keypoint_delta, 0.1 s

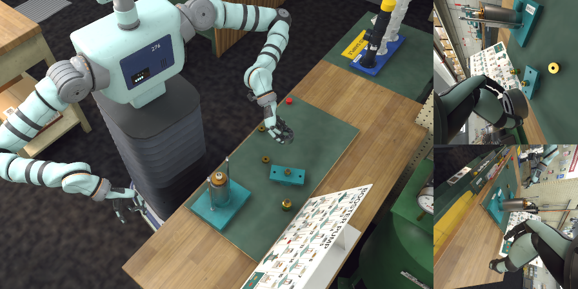R -295 980 472, 24 82 -52, 91 0 41, 32, tips 13 8 105, 13 70 106, 5 37 62. L 170 988 765, 65 74 -16, 24 0 97, 35, tips 14 -7 105, 12 -72 106, 5 -38 53. Base. Camera 1144, -4 80 59, 100 5 0

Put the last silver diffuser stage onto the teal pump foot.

R500500500504500502496500498t500500500i500500500m500500500 L454482484495501478497502508t501475496i503524496m500500500 B500500500
